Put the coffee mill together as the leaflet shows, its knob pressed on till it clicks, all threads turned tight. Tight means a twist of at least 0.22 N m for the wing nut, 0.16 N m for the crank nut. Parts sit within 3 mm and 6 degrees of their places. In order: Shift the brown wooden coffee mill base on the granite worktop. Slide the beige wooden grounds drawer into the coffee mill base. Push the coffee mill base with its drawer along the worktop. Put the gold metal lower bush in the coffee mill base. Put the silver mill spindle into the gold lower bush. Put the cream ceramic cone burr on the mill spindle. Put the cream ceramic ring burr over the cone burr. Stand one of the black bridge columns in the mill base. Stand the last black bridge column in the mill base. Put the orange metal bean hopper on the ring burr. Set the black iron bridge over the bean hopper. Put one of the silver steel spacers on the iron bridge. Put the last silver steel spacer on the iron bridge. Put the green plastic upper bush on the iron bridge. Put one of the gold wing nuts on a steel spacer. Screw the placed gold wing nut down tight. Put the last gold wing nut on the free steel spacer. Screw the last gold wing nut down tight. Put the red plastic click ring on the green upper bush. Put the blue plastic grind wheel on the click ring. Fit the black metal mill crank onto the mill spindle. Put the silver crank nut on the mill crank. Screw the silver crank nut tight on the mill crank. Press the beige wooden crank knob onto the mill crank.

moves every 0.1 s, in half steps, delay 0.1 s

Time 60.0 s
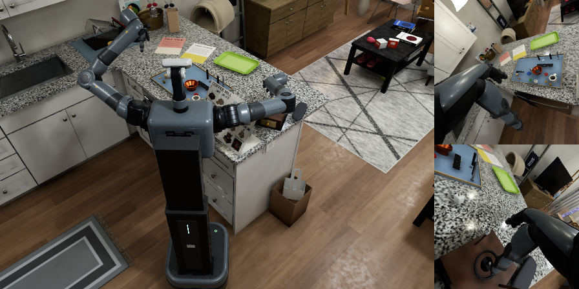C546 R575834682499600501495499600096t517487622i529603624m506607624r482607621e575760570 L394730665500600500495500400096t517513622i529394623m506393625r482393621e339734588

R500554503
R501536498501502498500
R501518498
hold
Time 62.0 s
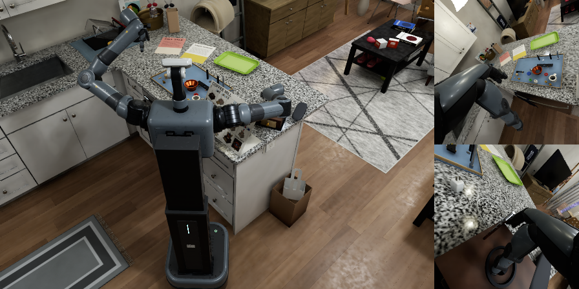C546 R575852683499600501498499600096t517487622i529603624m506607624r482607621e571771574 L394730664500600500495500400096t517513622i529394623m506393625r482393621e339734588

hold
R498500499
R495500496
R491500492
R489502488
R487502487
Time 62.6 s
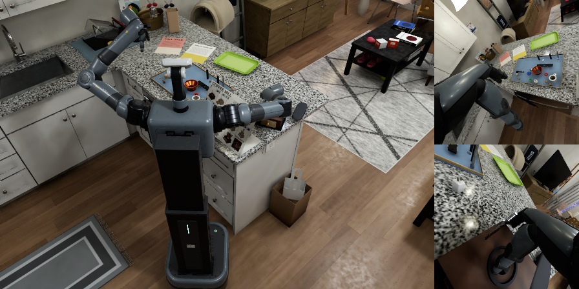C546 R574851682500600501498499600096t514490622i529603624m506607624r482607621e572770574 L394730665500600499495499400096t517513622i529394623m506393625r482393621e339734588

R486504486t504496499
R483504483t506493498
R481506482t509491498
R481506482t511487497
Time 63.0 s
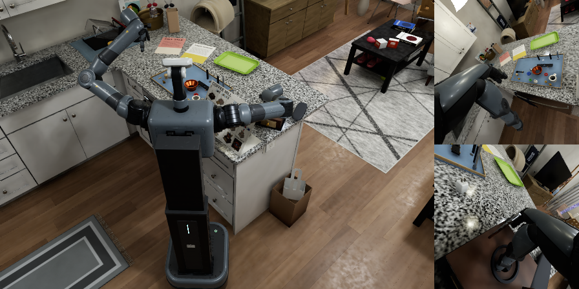C546 R572851680500600501497499600092t509496624i529603624m506607624r482607621e573769572 L394730665500600499495499400096t517513622i529394623m506393625r482393621e339734588

R478506480t512485496
R474508479t514481495
R475508477t515478494i500503499
R475508474t516475493
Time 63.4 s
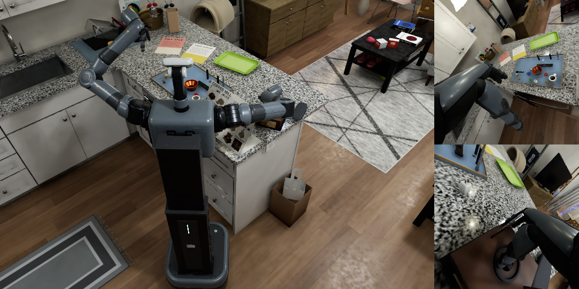C546 R570851679501600502496498600089t508500624i529603624m506607624r482607621e574769570 L394730665500600499495499400096t517513622i529394623m506393625r482393621e339734588

R475508474t518473492
R476508476t519471490
R481508479t520470490
Rt520470489
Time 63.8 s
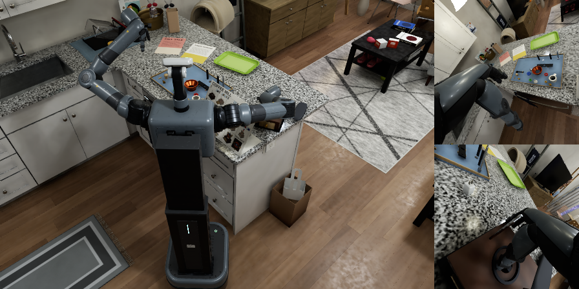C546 R568851677501600502495498600094t511496624i529606624m506607624r482607621e575768568 L394730665500600499495499400096t517513622i529394623m506393625r482393621e339734588

R484506482t518471488
Rt516473488
Rt515474488
hold
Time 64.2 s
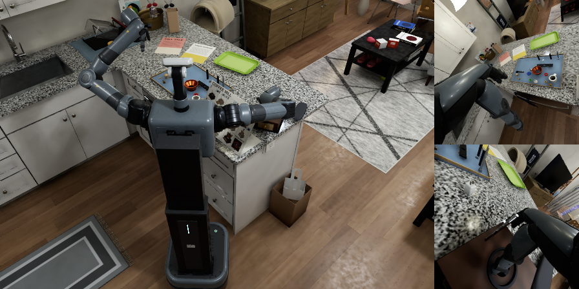C546 R568852676500600502495498600096t517487622i529606623m506607624r482607621e575768568 L394730665500600499495499400096t517513622i529394623m506393625r482393621e339734588

hold
hold
Rt510481490
Rt509483490
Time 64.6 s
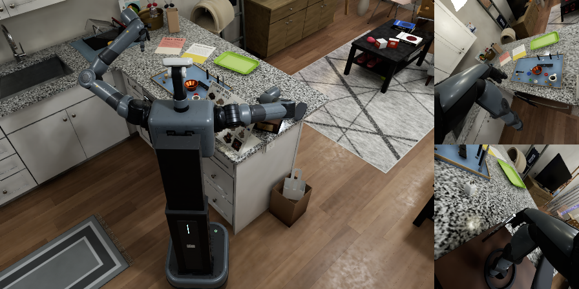C546 R567852676500600502496498600096t520483621i529606623m506607624r482607621e575769567 L394730665500600499495499400096t517513622i529394623m506393625r482393621e339734588

Rt508484491
Rt507486492
R492498491t506487493
Rt505488494
Rt504489495
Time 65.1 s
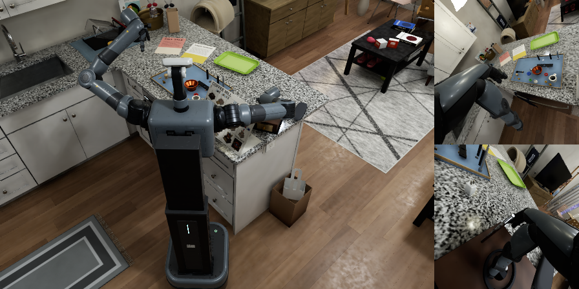C546 R567852676500600502496498600096t521482620i529606623m506607624r482607621e575769567 L394730665500600499495499400096t517513622i529394623m506393625r482393621e339734588

R495500493t503490495
R498500496t503491496
R501500498t502492496
R502500501t502493497
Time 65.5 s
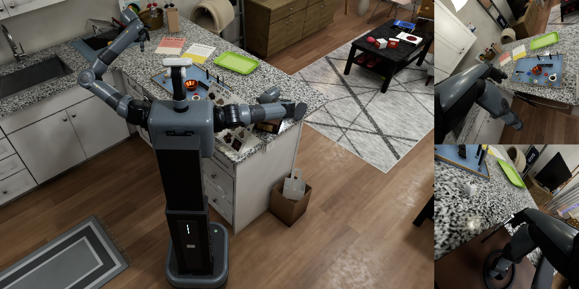C546 R567852676499600502497498600096t521481620i529606623m506607624r482607621e575769568 L394730665500600499495499400096t517513622i529394623m506393625r482393621e339734588

R503500503t500495497
R506500502t499497499
R507500503t496507503
R505498504t496509504
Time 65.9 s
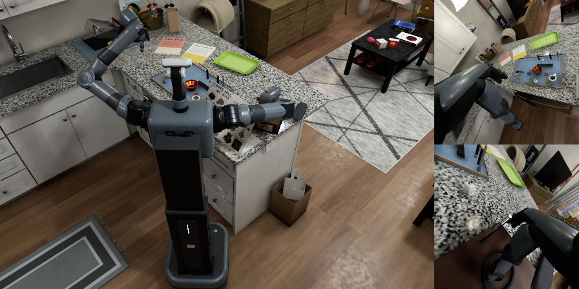C546 R568852676499600501498499600096t521477618i529606623m506607624r482607621e574769569 L394730664500600500495500400096t517513622i529394623m506393625r482393621e339734588

R500492503
R500482500t498505502
R501466498t498503501e506474499
R500450500t498503501
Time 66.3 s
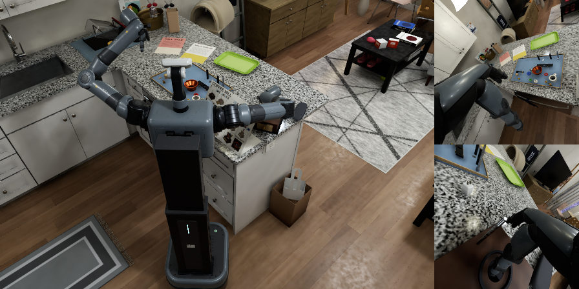C546 R569850677499600501498499600096t518486621i529606623m506607624r482607621e574768569 L394730665500600499495499400096t517513622i529394623m506393625r482393621e339734588

R502434501
R502424501t500501500
R503418503t500499500
R500416503
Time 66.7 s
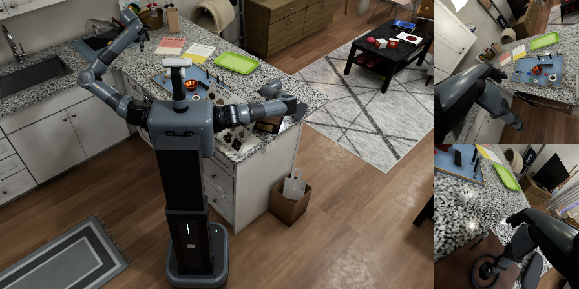C546 R569836677500600501498499600096t517489622i529606623m506607624r482607621e576760567 L394730664500600500495500400096t517513622i529394623m506393625r482393621e339734588

R502416501
R502414501
R500416500
R500418500
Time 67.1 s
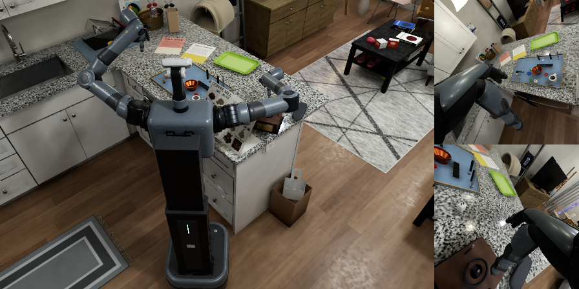C546 R569818677499600501498499600096t516487622i529606623m506607624r482607621e577753564 L394730664500600499495500400096t517513622i529394623m506393625r482393621e339734588

R500418500
R500424500
R500440500
R500458500
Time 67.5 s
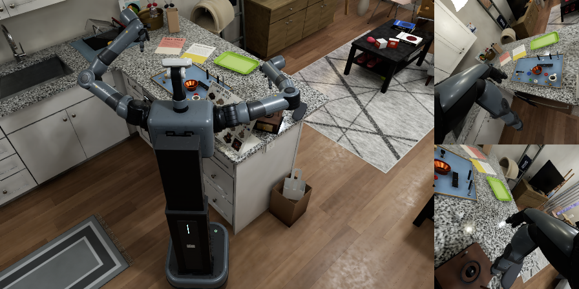C546 R569800677499600501498499600096t516487622i529606623m506607624r482607621e577747562 L394730664500600500495500400096t517513622i529394623m506393625r482393621e339734588

R500480500
hold
R500500500
hold
B500500503
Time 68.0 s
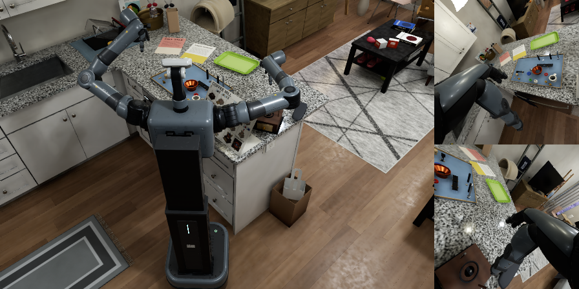C546 R569794677499600501498499600096t516487622i529606623m506607624r482607621e577746562 L394730664500600500495500400096t517513622i529394623m506393625r482393621e339734588

B502500515
B504500534
R495500503 L494500501 B505500551
B505500558
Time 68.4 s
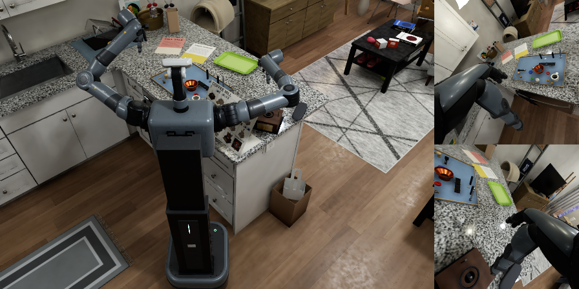C546 R563794683499600501493499600096t516487622i529606623m506607624r482607621e575746569 L388730662500600500500500400096t517513622i529394623m506393625r482393621e336734584

R490498502 B505500555
B504500543
B503500524
R511500496500500500500
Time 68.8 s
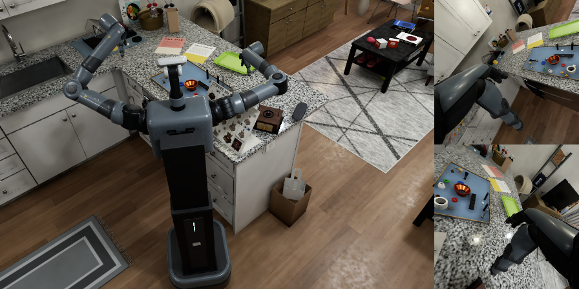C546 R533794702499600501477499597096t516487622i529606623m506607624r482607621e566746591 L364730653501600499516499401096t517513622i529394623m506393625r482393621e328734566

R514502499 L513498500 B500500493
B500500486
B500500480
B500500476
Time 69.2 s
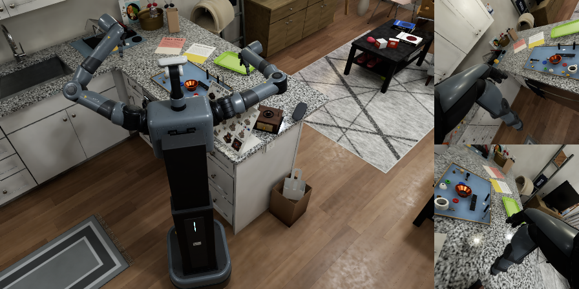C546 R536794701499600501477499597096t516487622i529606623m506607624r482607621e566746591 L367730653500600500516500401096t517513622i529394623m506393625r482393621e328734567

R498498499 L499500502 B500500471
R503498497 B500500465
B500500459
B500500454
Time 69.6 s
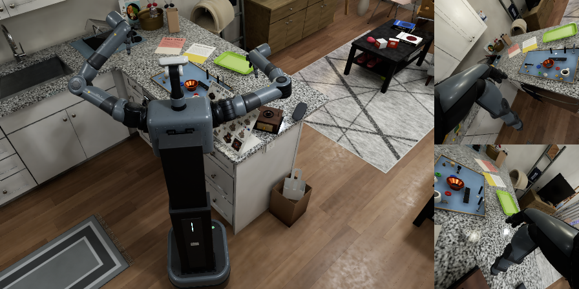C546 R550794693500600501486499599096t516487622i529606623m506607624r482607621e571746580 L377730660501600500507499400096t517513622i529394623m506393625r482393621e332734578

B500500449
R501500498 B500500445
B500500440
L501500498 B500500436
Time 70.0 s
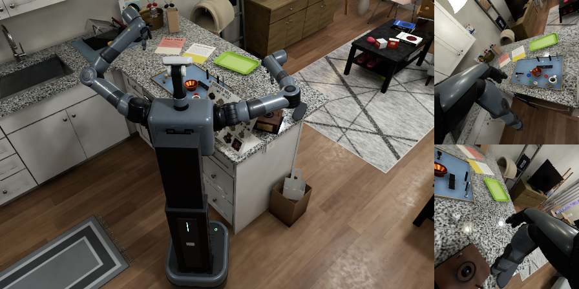C546 R575794676500600501501499600096t516487622i529606623m506607624r482607621e578746561 L399730670500600499492499400096t517513622i529394623m506393625r482393621e341734595

B500500432
B500500428
B500500425
R501500498 B500500422
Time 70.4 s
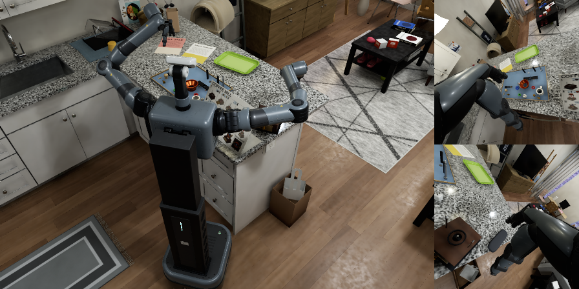C546 R603794647500600501522499598096t516487622i529606623m506607624r482607621e582746534 L429730678500600499471499404096t517513622i529394623m506393625r482393621e358734617

R500500497 B500500421
L498498499 B500500418
B500500417
B500500416
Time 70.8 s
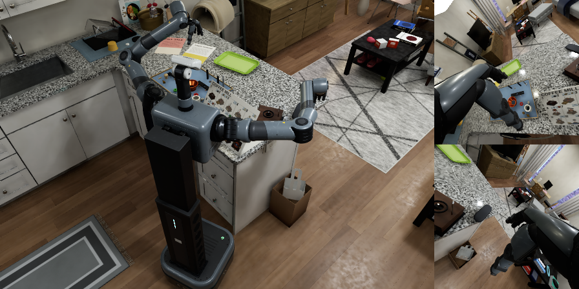C546 R627794607500600501545499589096t516487622i529606623m506607624r482607621e579746502 L466730679500600499449499414096t517513622i529394623m506393625r482393621e382734636

B500500415
B500500415
B499500416
R498498499 B499500416
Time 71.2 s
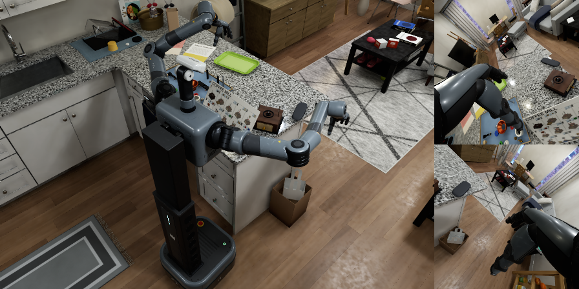C546 R641795559500600501566499575096t516487622i529606623m506607624r482607621e568746470 L504730670500600499429499430096t517513622i529394623m506393625r482393621e412734651

B500500417
B501500419
B500500422
B500500425
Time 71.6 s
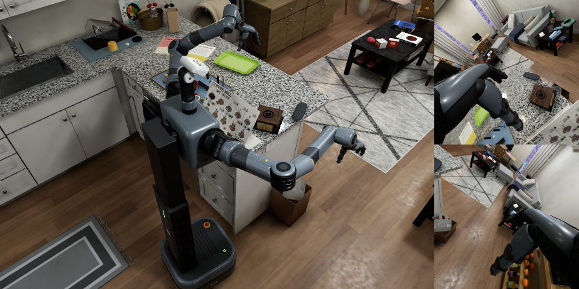C546 R643794510500600501583499556096t516487622i529606623m506607624r482607621e550745442 L538730651500600499413500450096t517513622i529394623m506393625r482393621e444734656

B500500428
B500500431
B500500435
R499498502 B500500439
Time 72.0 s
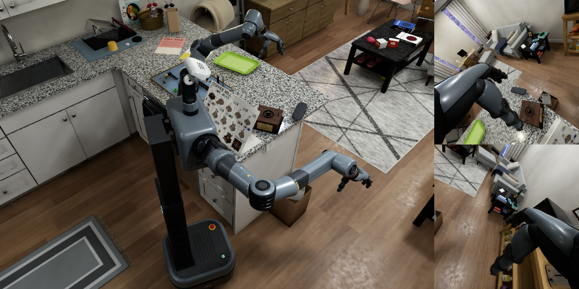C546 R634794468500600501593499536096t516487622i529606623m506607624r482607621e528745422 L563730629500600500404499471096t517513622i529394623m506393625r482393621e473734655

R500500503 L499500502 B500500444
B500500448
B500500453
R499498502 B500500458
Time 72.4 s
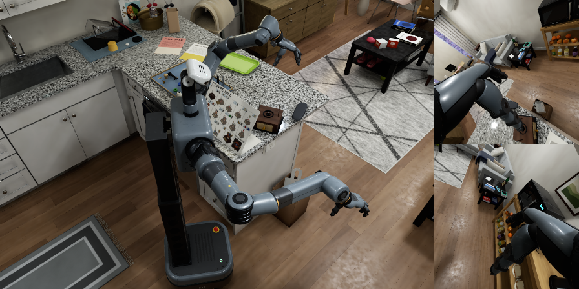C546 R621794436501600501598499519096t516487622i529606623m506607624r482607621e509746410 L579730607499600500401499488096t517513622i529394623m506393625r482393621e495734649

B500500464
R500498503 L497500503 B500500470
B500500476
B500500482
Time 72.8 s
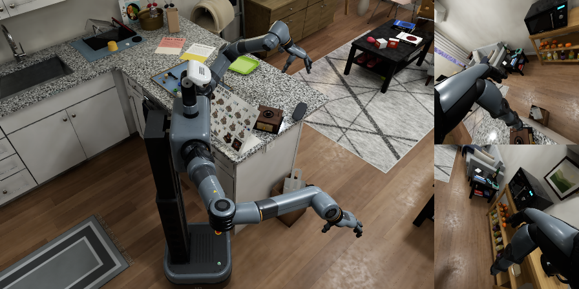C546 R609794417501600501600499508096t516487622i529606623m506607624r482607621e495746404 L587730592499600500400499499096t517513622i529394623m506393625r482393621e508734643

B500500487
R500500503 L499500504 B500500493
hold
hold
